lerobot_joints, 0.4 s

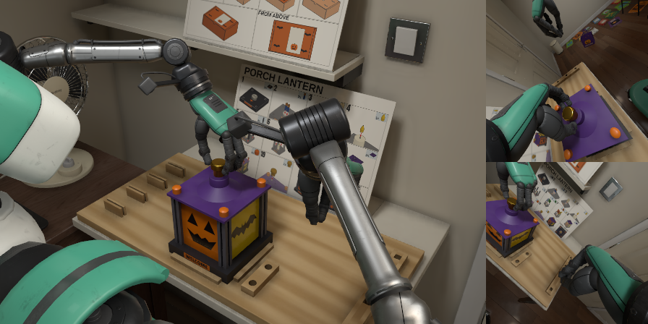R joints 101 83 -63 131 -92 83 -142, 412 -251 1115, 0 1 -100, 98 20 0, 0, tips 15 40 123, 23 48 125, 6 49 124, -10 42 61, -21 40 54. L joints 121 32 -105 86 134 -62 -44, 504 11 1065, 0 1 -100, -1 100 1, 34, tips 15 -22 124, 24 -71 125, 6 -72 125, -10 -41 61, -22 -40 55. Torso joints 241. Base. Camera -119 -508 1556, 69 51 -52, 59 -81 0
{"right_j1.pos": 100.9, "right_j2.pos": 83.1, "right_j3.pos": -63.1, "right_j4.pos": 130.9, "right_j5.pos": -91.7, "right_j6.pos": 82.9, "right_j7.pos": -142.1, "right_grip.pos": 0, "right_thumb_x.pos": 14.6, "right_thumb_y.pos": 39.5, "right_thumb_z.pos": 123.1, "right_index_x.pos": 23.4, "right_index_y.pos": 47.5, "right_index_z.pos": 124.7, "right_middle_x.pos": 6.4, "right_middle_y.pos": 48.7, "right_middle_z.pos": 124.3, "right_ring_x.pos": -9.9, "right_ring_y.pos": 41.6, "right_ring_z.pos": 60.6, "right_little_x.pos": -21.3, "right_little_y.pos": 40.5, "right_little_z.pos": 54.4, "left_j1.pos": 120.6, "left_j2.pos": 32.0, "left_j3.pos": -104.9, "left_j4.pos": 86.2, "left_j5.pos": 133.8, "left_j6.pos": -61.5, "left_j7.pos": -44.0, "left_grip.pos": 36, "left_thumb_x.pos": 15.3, "left_thumb_y.pos": -22.2, "left_thumb_z.pos": 124.1, "left_index_x.pos": 24.1, "left_index_y.pos": -71.3, "left_index_z.pos": 125.1, "left_middle_x.pos": 6.2, "left_middle_y.pos": -71.8, "left_middle_z.pos": 125.2, "left_ring_x.pos": -9.9, "left_ring_y.pos": -41.0, "left_ring_z.pos": 60.7, "left_little_x.pos": -22.0, "left_little_y.pos": -39.8, "left_little_z.pos": 55.4, "t1.pos": 241.1, "forward.pos": 0.0, "left.pos": 0.0, "turn_left.pos": 0.0}

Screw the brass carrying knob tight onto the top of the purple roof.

{"right_j1.pos": 101.0, "right_j2.pos": 83.2, "right_j3.pos": -63.1, "right_j4.pos": 130.9, "right_j5.pos": -91.6, "right_j6.pos": 82.9, "right_j7.pos": -142.2, "right_grip.pos": 0, "right_thumb_x.pos": 14.6, "right_thumb_y.pos": 41.9, "right_thumb_z.pos": 122.3, "right_index_x.pos": 23.6, "right_index_y.pos": 50.2, "right_index_z.pos": 124.6, "right_middle_x.pos": 6.1, "right_middle_y.pos": 48.5, "right_middle_z.pos": 124.7, "right_ring_x.pos": -9.9, "right_ring_y.pos": 41.9, "right_ring_z.pos": 59.9, "right_little_x.pos": -21.0, "right_little_y.pos": 40.4, "right_little_z.pos": 53.9, "left_j1.pos": 144.2, "left_j2.pos": 29.3, "left_j3.pos": -127.1, "left_j4.pos": 105.5, "left_j5.pos": 113.2, "left_j6.pos": -37.8, "left_j7.pos": 22.5, "left_grip.pos": 36, "left_thumb_x.pos": 15.4, "left_thumb_y.pos": -21.8, "left_thumb_z.pos": 124.1, "left_index_x.pos": 24.1, "left_index_y.pos": -72.1, "left_index_z.pos": 125.1, "left_middle_x.pos": 6.2, "left_middle_y.pos": -71.9, "left_middle_z.pos": 125.2, "left_ring_x.pos": -9.9, "left_ring_y.pos": -39.0, "left_ring_z.pos": 64.8, "left_little_x.pos": -20.7, "left_little_y.pos": -38.7, "left_little_z.pos": 58.9, "t1.pos": 240.8, "forward.pos": 0.0, "left.pos": 0.1, "turn_left.pos": 0.0}
